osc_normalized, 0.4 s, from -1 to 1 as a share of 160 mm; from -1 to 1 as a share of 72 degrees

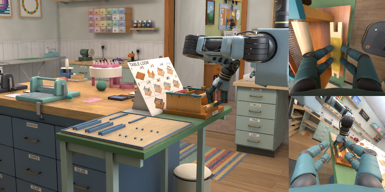R 271 -311 176, 11 99 1, 82 -10 56, 40, tips 18 -28 131, 19 28 131, -19 28 131, -19 -28 131. L 393 -69 63, 35 5 -93, -93 -12 -36, 16, tips 19 16 130, 19 -16 130, -19 -16 130, -19 15 130. Base. Camera -472 1548 435, 62 -76 -18, -77 -63 0

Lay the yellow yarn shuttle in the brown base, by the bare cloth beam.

[0.000, 0.000, 0.000, 0.000, 0.000, 0.000, 0.28, 0.000, 0.000, 0.000, 0.000, 0.000, 0.000, 0.000, 0.000, 0.000, 0.000, 0.000, 0.000, -0.013, 0.017, -0.028, -0.004, 0.006, -0.007, 0.99, 0.000, 0.000, 0.000, 0.000, 0.000, 0.000, 0.000, 0.000, 0.000, 0.000, 0.000, 0.000, 0.000, 0.000, 0.000]
